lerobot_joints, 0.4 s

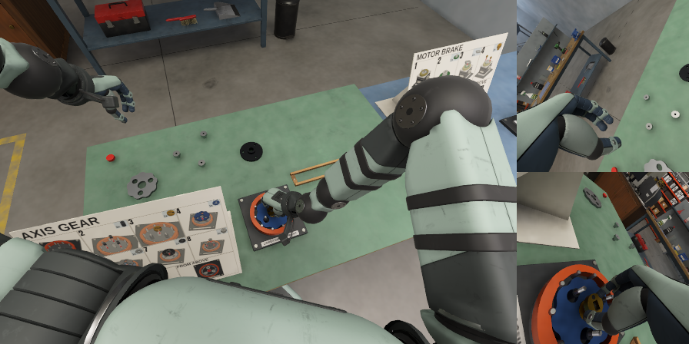R joints 111 -9 21 118 -11 33 -49, 368 28 58, 1 1 -100, 53 85 1, 14, tips 13 21 104, 13 56 105, 5 38 52, -8 36 47. L joints 167 79 42 125 83 4 -39, 419 382 337, 0 0 -100, -99 -17 0, 18, tips 12 -23 105, 20 -54 105, 5 -54 105, -8 -34 55. Torso joints 801. Base. Head 12 60. Camera 119 16 717, 49 10 -87, 21 -98 0
{"right_j1.pos": 111.2, "right_j2.pos": -9.3, "right_j3.pos": 20.9, "right_j4.pos": 117.6, "right_j5.pos": -11.4, "right_j6.pos": 33.1, "right_j7.pos": -49.4, "right_grip.pos": 17, "right_thumb_x.pos": 12.8, "right_thumb_y.pos": 20.8, "right_thumb_z.pos": 104.2, "right_index_x.pos": 13.0, "right_index_y.pos": 56.1, "right_index_z.pos": 105.0, "right_middle_x.pos": 5.5, "right_middle_y.pos": 38.4, "right_middle_z.pos": 52.4, "right_ring_x.pos": -8.2, "right_ring_y.pos": 36.0, "right_ring_z.pos": 47.0, "left_j1.pos": 166.8, "left_j2.pos": 78.9, "left_j3.pos": 41.8, "left_j4.pos": 125.0, "left_j5.pos": 82.9, "left_j6.pos": 3.5, "left_j7.pos": -39.0, "left_grip.pos": 22, "left_thumb_x.pos": 12.2, "left_thumb_y.pos": -23.5, "left_thumb_z.pos": 104.8, "left_index_x.pos": 20.1, "left_index_y.pos": -54.2, "left_index_z.pos": 105.2, "left_middle_x.pos": 5.1, "left_middle_y.pos": -54.2, "left_middle_z.pos": 104.8, "left_ring_x.pos": -8.2, "left_ring_y.pos": -33.9, "left_ring_z.pos": 55.2, "t1.pos": 800.5, "forward.pos": 0.0, "left.pos": 0.0, "turn_left.pos": 0.0, "pan.pos": 12.0, "tilt.pos": 60.0}

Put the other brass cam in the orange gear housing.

{"right_j1.pos": 108.7, "right_j2.pos": -9.6, "right_j3.pos": 20.0, "right_j4.pos": 115.9, "right_j5.pos": -12.2, "right_j6.pos": 33.8, "right_j7.pos": -50.5, "right_grip.pos": 0, "right_thumb_x.pos": 13.9, "right_thumb_y.pos": 31.5, "right_thumb_z.pos": 101.5, "right_index_x.pos": 13.7, "right_index_y.pos": 46.2, "right_index_z.pos": 102.8, "right_middle_x.pos": 5.5, "right_middle_y.pos": 38.4, "right_middle_z.pos": 52.4, "right_ring_x.pos": -8.2, "right_ring_y.pos": 36.0, "right_ring_z.pos": 46.9, "left_j1.pos": 166.8, "left_j2.pos": 78.9, "left_j3.pos": 41.8, "left_j4.pos": 125.0, "left_j5.pos": 82.9, "left_j6.pos": 3.5, "left_j7.pos": -39.0, "left_grip.pos": 23, "left_thumb_x.pos": 12.2, "left_thumb_y.pos": -23.3, "left_thumb_z.pos": 104.9, "left_index_x.pos": 20.1, "left_index_y.pos": -54.7, "left_index_z.pos": 105.3, "left_middle_x.pos": 5.1, "left_middle_y.pos": -54.2, "left_middle_z.pos": 104.7, "left_ring_x.pos": -8.2, "left_ring_y.pos": -34.2, "left_ring_z.pos": 55.0, "t1.pos": 800.5, "forward.pos": 0.0, "left.pos": 0.1, "turn_left.pos": 0.0, "pan.pos": 11.9, "tilt.pos": 60.0}
